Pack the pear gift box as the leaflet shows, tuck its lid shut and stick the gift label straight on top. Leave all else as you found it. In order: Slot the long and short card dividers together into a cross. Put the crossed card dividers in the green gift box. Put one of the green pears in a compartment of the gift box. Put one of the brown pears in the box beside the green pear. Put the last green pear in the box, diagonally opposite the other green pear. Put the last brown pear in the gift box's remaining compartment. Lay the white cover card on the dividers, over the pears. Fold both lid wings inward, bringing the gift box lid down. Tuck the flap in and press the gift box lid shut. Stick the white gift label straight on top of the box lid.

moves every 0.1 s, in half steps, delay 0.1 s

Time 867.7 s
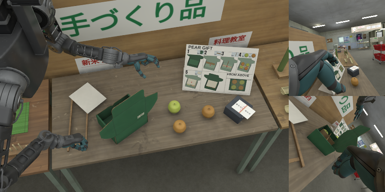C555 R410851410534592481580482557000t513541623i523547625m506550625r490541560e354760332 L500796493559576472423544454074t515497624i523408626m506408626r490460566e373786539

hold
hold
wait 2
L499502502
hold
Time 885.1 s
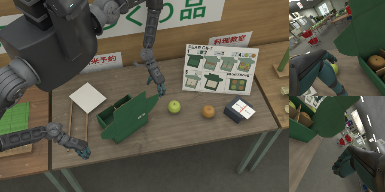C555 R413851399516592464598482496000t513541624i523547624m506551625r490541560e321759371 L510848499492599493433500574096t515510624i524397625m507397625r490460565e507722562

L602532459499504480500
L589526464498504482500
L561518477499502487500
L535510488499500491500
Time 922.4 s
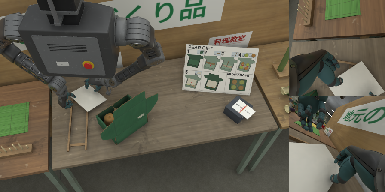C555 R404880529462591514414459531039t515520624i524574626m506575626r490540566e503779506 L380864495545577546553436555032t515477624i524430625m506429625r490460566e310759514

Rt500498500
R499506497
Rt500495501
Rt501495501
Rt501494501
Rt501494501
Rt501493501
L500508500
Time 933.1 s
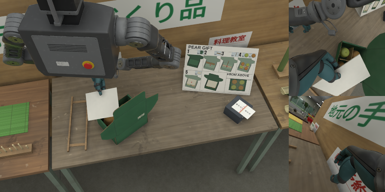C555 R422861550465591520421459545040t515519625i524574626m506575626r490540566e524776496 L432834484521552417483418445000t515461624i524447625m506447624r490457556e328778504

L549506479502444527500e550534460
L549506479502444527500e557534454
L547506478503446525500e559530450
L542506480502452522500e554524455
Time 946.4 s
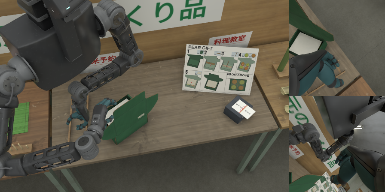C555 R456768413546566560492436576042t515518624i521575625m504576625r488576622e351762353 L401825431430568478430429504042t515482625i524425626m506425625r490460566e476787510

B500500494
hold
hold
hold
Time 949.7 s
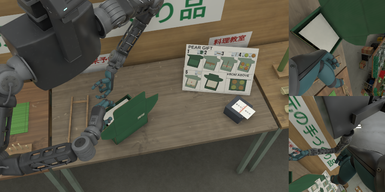C555 R455768413547565559493436576042t515518624i521575625m504576625r488576622e350762354 L430825485423504437463416539042t515482625i524425626m506425625r490460566e504736560

L607478545487474473500
L603478543488476471500
L599476539488478471500
L591474536490482470500
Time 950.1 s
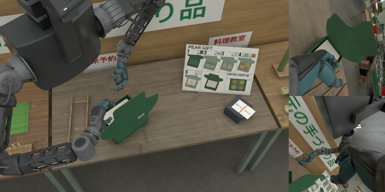C555 R455768413547565559493436576042t515518624i521575625m504576625r488576622e350761354 L453820493436513424441429538042t515482625i524425626m506425625r490460566e511724559

L582474532491484473500
L573474527492486476500
L564476523494488478500
L553480519497490480500
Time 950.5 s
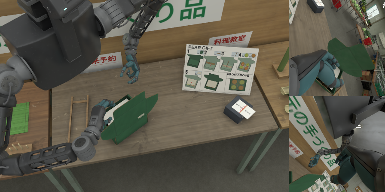C555 R455768413547565559493436576042t515518624i521575625m504576625r488576622e350761354 L468816499446519418426442535042t515482625i524425626m506425625r490460566e514718557

L541484516498492484500
L530488512498496488500
L519492507498498493500
L510496502
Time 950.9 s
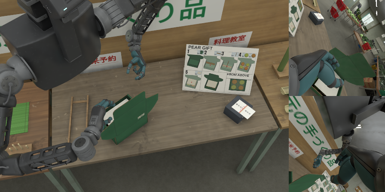C555 R455768413547565559493436576042t515518624i521575625m504576625r488576622e350761354 L476813502452524416419451532042t515482625i524425626m506425625r490460566e517713554

L502498501498498499500
hold
hold
R498504499498498499500 L503496497499502497500
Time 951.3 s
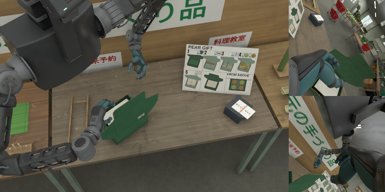C555 R455768413547566559493436576042t515518624i521575625m504576625r488576622e350761354 L477813502453524415418452532042t515482625i524425626m506425625r490460566e517713554

R491524501493492497500 L530470484494512487500
R483548504487482495500 L557444469489524474500
R474580507477472493500 L577446462487530467500e537438455
R462604509470464490500 L578470460486530464500e527458464
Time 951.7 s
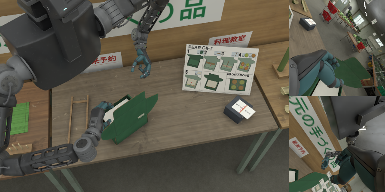C555 R452775413543568559485441579042t515518624i521575625m504576625r488576622e351762354 L484805498447526420417464543042t515482625i524425626m506425625r490460566e521707551

R455614510466458489500 L576510461489528463500e509492488
R455616510464456488500 L571542462491526464500
R456616508464458488500 L565570466494520467500
R455614510466458489500 L557582471497516471500
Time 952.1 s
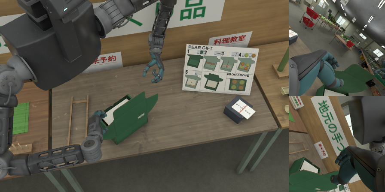C555 R442802415533580551453466582042t515518624i521575625m504575625r488576622e354765355 L501811490439536430423490562042t515482625i524425626m506425625r490460566e522708549

R458608509468460489500 L546586475498514473500
R464596509471466491500 L540578479500512478500
R474564505479476494500 L527556487500508485500
R486534503488488497500 L516530493
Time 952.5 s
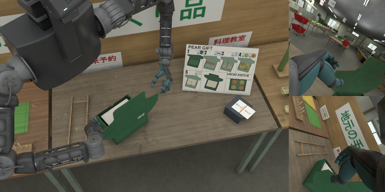C555 R434821417527587542433485573042t515518624i521575625m504575625r488576622e357767357 L509827485439544434428503569042t515482625i524425626m506425625r490460566e515724555

R496512500494496498500 L506512496501500496500
R499504502498498499500
hold
L499498502
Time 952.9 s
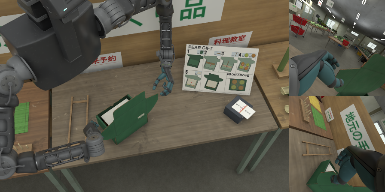C555 R433823417526587541431488571042t515518624i521575625m504575625r488576622e357767357 L510829485439546435428504569042t515482625i524425626m506425625r490460566e514725555

hold
hold
R505516509502506501500e504502501 L499508491502498501500
R512532518503512503500t500505500i500495500m500495500r500495500 L497516481503496503500t500494500i500506500m500505500
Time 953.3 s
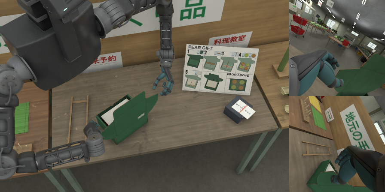C555 R434824417527587541432487572042t515518624i521575625m504575625r488576622e358767357 L510829485440546435428503569042t515482625i524425626m506425625r490460566e514725555

R513540520503512503500 L492520477503494503500
R513538520501508503500m500495500r500495500 L488520476m500505500
R512538520502504501500t500501500i500499500m500499500 L482518474t500496499m500501500
R511534515t500505499i500497499m500498499 L480516475t499499500m500501500
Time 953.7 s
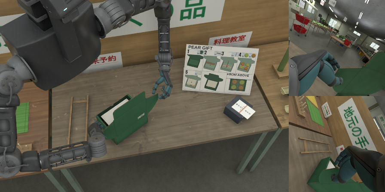C555 R436831421527587540437485576032t515523624i521570625m504570625r488571622e359770360 L508833480441546434426501567031t516476625i524430626m506430625r490460566e512729556

R507520509t500501500i500499500m500499500 L484510485
Rt500506499i500496499m500497499
R500502500t500498501i500502501m500501501
Rt500503500i500499500m500499500r499494500 L502500501t500494500i500506500m500505500
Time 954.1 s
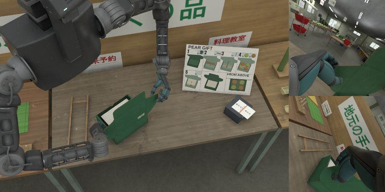C555 R438835423528587541437485576026t515527624i521567625m504568625r488570622e361772362 L505834478441546434426501567030t515476625i524431626m506430625r490460566e511732556

Rt500501501i500498501m500496501r499495500
Rt500504500i500495500m500495500r500494500 Lt500494500i500506500m500505500
Rt500503500i500495500m500495500r500494500 Lt500495500i500506500m500505500
Rt500504500i500494500m500494500r500494500 Lt500495500i500506500m500505500
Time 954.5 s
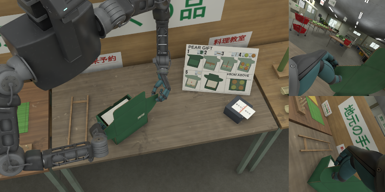C555 R437835423528587541437485576020t515529624i521564625m504564626r487563622e361772362 L505834478441546434426501567017t515469625i524438626m506436625r490460566e511732556

Ri500495500m500494500r500494500 Lt500494500i500506500m500505500
Rt500503500i500495500m500494500r500494500 Lt500494500i500506500m500505500
Rt500504500i500494500m500494500r500494500 Lt500494500i500506500m500505500
Ri500495500m500494500r500494499 Lt500494500i500506500m500505500
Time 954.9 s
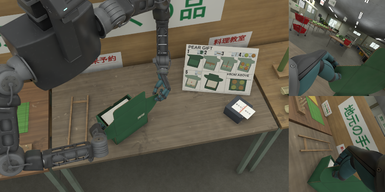C555 R437835423528587541437485576009t516533624i521558626m504557626r487555622e361772362 L505834478441546434426501567003t515462625i524445626m506443625r490460566e511732556

Rt499504500i500494500m500494500 Lt500498499m500505500
Rt499505500i500495499r500498500 Li499502499m500505500
Rt500502499i500498499m500499499r500497500 Lt501492497i498506498m500501499
Rt501506497i500497498m500499498r501498499 Lt501485495i498506497m500502497r500499498
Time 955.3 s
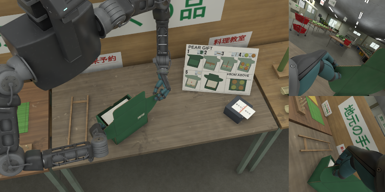C555 R437835423528587541437485576001t515535625i521551625m504552626r487552622e361772362 L505834478441546434426501567000t515463625i524449626m506447626r490460566e511732556

Rt501511496i500495498m500497498r501497499 Lt502479493i499507497m500503497r500500497
Rt501513496i500494498r501497499 Lt502480493i499506497r500500497
Lt502482494r500500497
Rt501512496m500496498 Lr500500497
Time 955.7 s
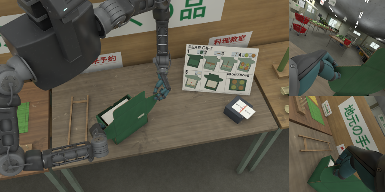C555 R437835423528587541437485576000t515537624i521550625m504551625r488552622e361772362 L505834478440546434426501567000t515462625i524449626m506447624r490460563e511732556

Ri499494497r500496498
Lr500499497
R500498500500502500500i499494498 L500500500500498500500
R499498504498508499500 L497500501500492500500
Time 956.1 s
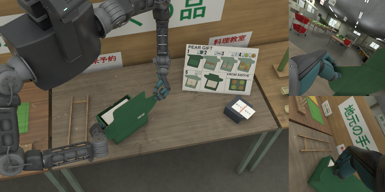C555 R437835423528587541437485576000t515537624i521550624m504551625r487551622e361772362 L505834478441546434426500567000t515462625i524449626m506448624r490459559e511732556

R495498507498516499500 L494500504499484497500r500499498
R494498510500524500500 L488500508499476497500
R492498514500530500500 L485500511499468497500
R489498517498534499500 L485500511497464497500
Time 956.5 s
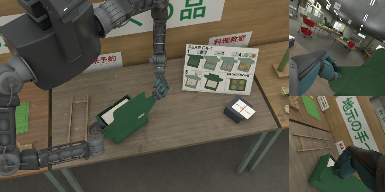C555 R437835424533587536447486583000t515537624i520550625m504551625r487551622e357772363 L504834479449546427418501557000t515462625i524449626m506448624r490458557e509732557

R490498520498536499500 L482500512497464497500
R490500520498536499500 L480500512497466497500
R491500522498536499500 L478500511497468497500
R492500527499536497500t501514496i500496498m501497499 L477500510497470497500
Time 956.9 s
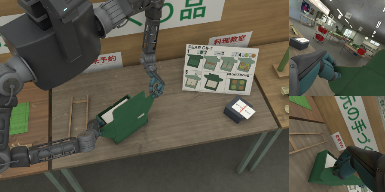C555 R434835428541588523472488595000t515536624i520549624m504551625r487552622e345770365 L501834481471546416406503534000t514462625i524449626m506447624r490458557e503734561

R491500529499536497500 L474502511497472497500
R492500531497536497500 L472502510497474497500
R494500536497536497500 L468502509495476496500
R496500542497534497500m500498499r501495498 L463502507495476496500
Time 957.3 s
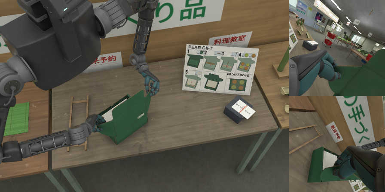C555 R433835433547588512494490599000t515536624i521549624m504551625r487552622e338770369 L497835484486546412402505518000t515462625i524449626m506447624r490458557e497736564

R502500544498534495500 L457504505495474496500
R507502548498534495500r501496498 L452504501495472496500
R511502549496536494500i499493497 L449504497493474495500
R517504550496536494500 L449506493493474497500t502482493i497508496r500499499
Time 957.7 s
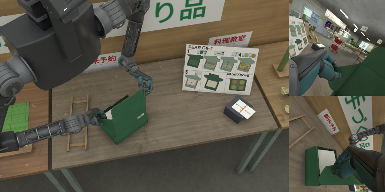C555 R434836443551586496521492598000t516537624i521551625m504550625r488548620e329773384 L489835485506542410400508497000t515461625i525448626m506448624r490458557e483744567

R520506547497534492500t499512496m500499500r500500501 L449506488493474497500
R522508541495532491500m500497499r500501501 L452510485493476497500m500501500
R518512537493528491500 L456512487493480497500
R505520536491520490500 L460520497493486495500
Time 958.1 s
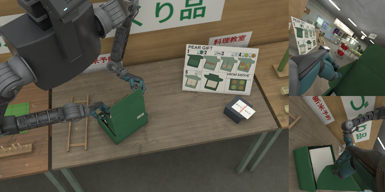C555 R438837451553583481542493590000t517537624i520553625m504548624r488548621e323775407 L481836484523538410403510479000t516461625i524446627m506448624r490457556e468751566

R493528534487512489500 L464526505493492495500
R481538531484504487500 L467534513495498496500
R476544529482500486500t497512496i500490496 L472538517496502499500
R473548524480498486500 L477542515496504499500t499482494
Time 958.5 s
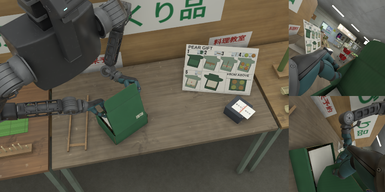C555 R436843457559575470547498588000t517536624i520553625m504547624r488548621e319772422 L476842488530533410405512473000t516461625i524446627m506448624r490457556e461757563

R475550520482498486500 L480544513497506497500
R476548516484498487500 L483542510497506497500
R480544512485498490500 L486538509496504499500
R486534509488498493500 L490528504
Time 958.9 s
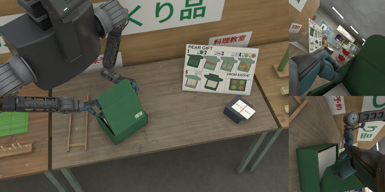C555 R432851460566564462547504588000t516537624i521553626m504548624r488548621e318768433 L473850492530528409405514473000t515462625i524446627m506448624r490457556e457763558

R491522505493498497500 L495518502
R497512503 L496508499502504501500
hold
hold
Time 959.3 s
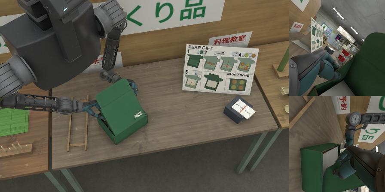C555 R431853461568561460547505588000t515536624i521553625m504548624r488548621e319768436 L472852492531528409405514472000t515462625i524446627m506448624r490457556e455764556

Rt499508497i499492497m500499499
Rt499503499i500497499 Lt502481493i497511496m499500500
Rt500499500i500501500m500501500r500501500
Rt500497500i500504500m500504500r500504500
Rt500496500i500505500m500506501r500506500
Rt500494500i500509500m500512501r500513500
Rt500494500i500506500m500510501r500510500 L499504497
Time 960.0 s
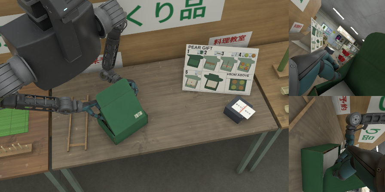C555 R431853461568562460547506588008t515532624i521557625m504553624r488553621e319768435 L472851492531528409405514472000t515462625i524446627m505448624r490457556e455764557

Rt500495500m500507501r500508501
R497498501t500493500i500505500m500508501r500508501
R485484516t500491499i500507500m500508500r500508501
R471466529r500506500 Lt500482494m500504498
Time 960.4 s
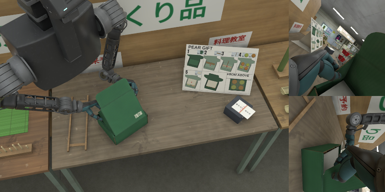C555 R430853461568562460547506588026t515524624i521564625m504564626r488565622e318767436 L472852492531528409405514472000t515462625i524446627m505448624r490457556e455764557

R461456534500496500500t500487500i500515500m500515500r500515500
R459452522496490500500t500481501i500523500m500523500r500523500
R456448498490472498500t500486501
R453444477486452499500
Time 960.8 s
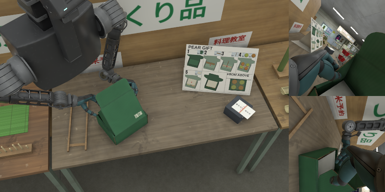C555 R423844467569562463542507590063t515506625i521585626m504585626r488586622e310760432 L472852492531528409405514472000t515462625i524446627m505449624r490457556e455764556

R451444461483444500500m500504500 Lt500481493m500502499
R452446468481444499500
R461446489481450493500e516492362
R477448508481458488500
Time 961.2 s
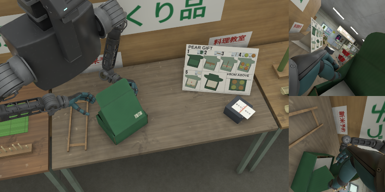C555 R414832462581557484505519598074t515502625i521591625m504591625r488591622e309761395 L472852492531528409405514472000t515462625i524446627m506449624r490457556e455764557

R493448538480466481500
R508448557477470476500
R518448578479476472500
R528452586479482470500
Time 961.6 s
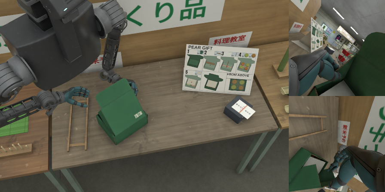C555 R413821471590544498486534593074t515502625i521591625m504592625r488591622e311763395 L472852492531528409405514472000t515462625i524446627m506449624r490457556e455764557

R533456586484484474500
R541458570488484482500
R546464546491484494500
R550470526496484505500
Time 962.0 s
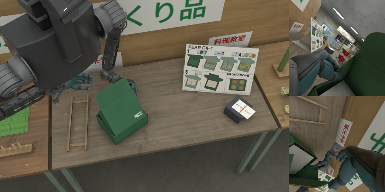C555 R421811487596529505481547586074t515502625i521591625m504592625r488591622e318771404 L472852492531528409405514472000t515462625i524446627m506449624r490457556e455764557

R552476504502482518500
R555480485506482528500
R561484466510482540500e607548463
R562488452513480548500e619540461
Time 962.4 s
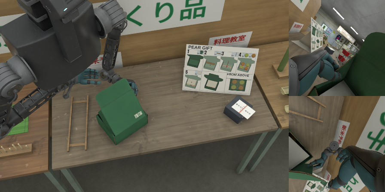C555 R432807488589542517465542584074t515502625i521591625m504592625r488592622e337782399 L472852492531528409405514472000t515462625i524446627m506449624r490457556e455764557

R567490440515480553500e626532459
R566492436515482555500e628522465
R566494438513482555500e620512474
R558494446511484548500
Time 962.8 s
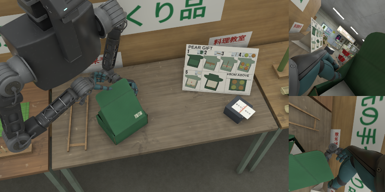C555 R444806476565569533442516580074t515502625i521591625m504592625r488592622e362787392 L472852492531528409405514472000t515462625i524446627m506449624r490457556e455764557

R541494462508490533500
R521498478505496519500
R507502492503498510500
hold
